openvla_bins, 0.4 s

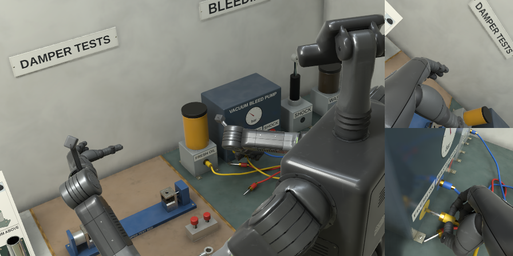R 185 102 1807, -13 60 79, 84 -35 41, 2, tips 17 35 105, 18 59 108, 7 45 63, -10 42 56, -22 42 51. L -237 49 1314, 50 -36 79, 85 1 -53, 96, tips 15 12 123, 21 -106 124, 4 -106 125, -13 -107 122, -28 -104 102. Base. Camera 1124, -8 -83 -54

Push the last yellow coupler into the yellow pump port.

124 125 132 128 128 128 0 128 128 128 128 128 128 128 128 128 128 128 128 128 128 128 128 128 128 128 128 128 255 128 128 128 128 128 128 128 128 128 128 128 128 128 128 128 128 128 128
